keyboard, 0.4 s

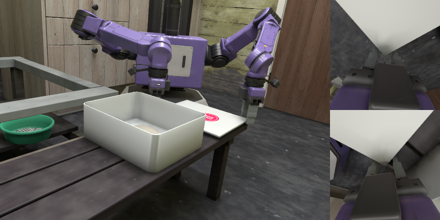R -10 319 913, -2 100 0, 10 0 -100, 43. L 331 320 913, 1 100 0, -10 0 100, 41. Camera 640, 3 33 94, 100 -9 0

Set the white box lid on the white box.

R> a1 r57 x10 L> a1 r56 x9
